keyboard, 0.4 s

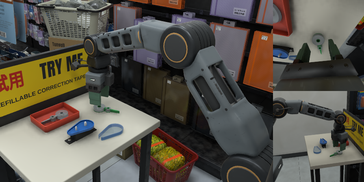R -112 447 839, 0 100 1, 30 -1 95, 56. Base. Camera 497, 2 45 89, 100 -4 0

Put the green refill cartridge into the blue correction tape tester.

> f27
